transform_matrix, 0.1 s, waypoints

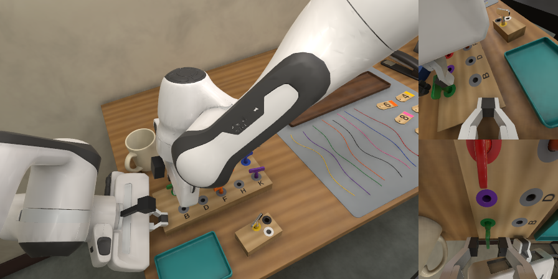R 594 51 64, 4 25 -97, -98 17 0, 27. L 537 115 42, -26 -80 -53, -87 44 -23, 0. Camera 224 135 579, 61 -32 -72, -54 -84 -9
right matrix: -0.167 -0.985 0.044 0.594 -0.951 0.173 0.255 0.051 -0.258 0.000 -0.966 0.064; gripper: 0.027
left matrix: -0.415 -0.871 -0.262 0.537 -0.406 0.435 -0.804 0.115 0.814 -0.228 -0.535 0.042; gripper: 0.000

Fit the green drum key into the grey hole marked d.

right matrix: -0.168 -0.985 0.045 0.594 -0.951 0.173 0.255 0.050 -0.259 0.000 -0.966 0.061
left matrix: -0.421 -0.869 -0.260 0.537 -0.409 0.438 -0.800 0.115 0.810 -0.230 -0.540 0.038
